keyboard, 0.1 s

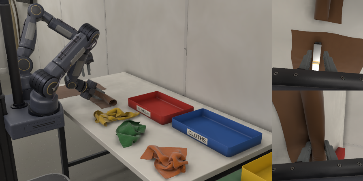R -226 668 1844, 69 56 46, 47 -83 31, 34. L -337 583 2029, 8 100 5, -83 10 -55, 30. Base. Camera 1504, -1 33 94, 100 2 0

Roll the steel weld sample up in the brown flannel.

R> a3 r3 s2 z15
